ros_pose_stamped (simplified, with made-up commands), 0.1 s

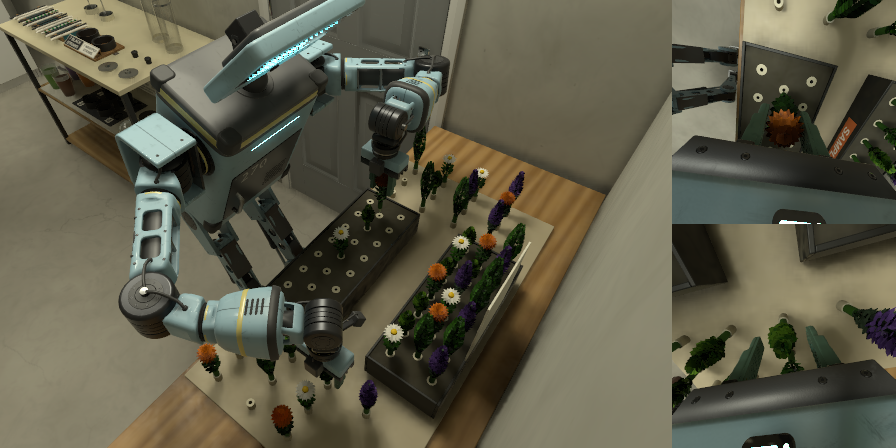R 558 -322 91, -1 0 -100, 100 1 -1, 60. L 392 130 193, 0 1 -100, 100 0 0, 41. Base. Camera 827 -622 1014, -41 52 -75, 79 61 -1
right_pose: {position: {x: 0.5581, y: -0.3217, z: 0.0910}, orientation: {x: -0.705, y: -0.710, z: 0.003, w: 0.003}}
right_gripper: {position: 0.0598}
left_pose: {position: {x: 0.3919, y: 0.1296, z: 0.1933}, orientation: {x: -0.706, y: -0.708, z: -0.001, w: 0.004}}
left_gripper: {position: 0.0407}
base: {forward: 0.0000, left: 0.0000, turn_left: 0.000}

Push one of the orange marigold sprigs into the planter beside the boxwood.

right_pose: {position: {x: 0.5581, y: -0.3197, z: 0.0910}, orientation: {x: -0.705, y: -0.710, z: 0.003, w: 0.003}}
right_gripper: {position: 0.0308}
left_pose: {position: {x: 0.3919, y: 0.1297, z: 0.1853}, orientation: {x: -0.706, y: -0.708, z: -0.001, w: 0.003}}
left_gripper: {position: 0.0377}
base: {forward: -0.0002, left: 0.0001, turn_left: 0.000}
